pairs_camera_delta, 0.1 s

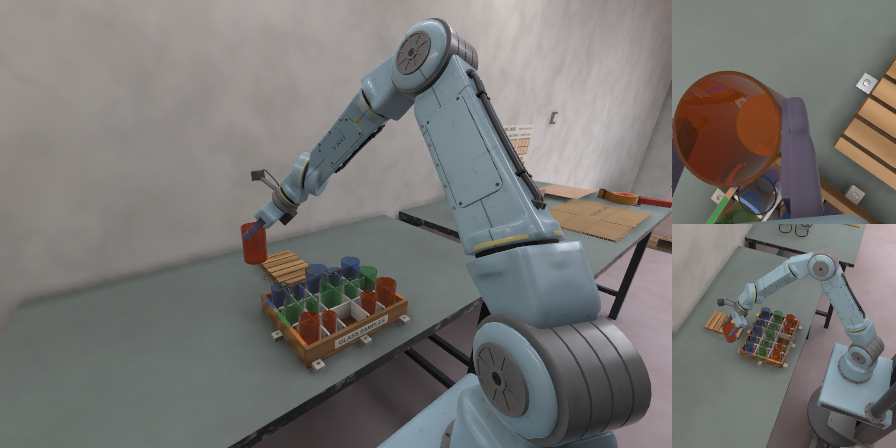R -190 5 743, -71 60 37, 19 -34 92, 56. Base. Camera 476, 1 -94 -35

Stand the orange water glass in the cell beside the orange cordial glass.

position x=+49 y=+8 z=-20 rotation rx=+0.1 ry=-1.4 rz=-0.5 grip=-10
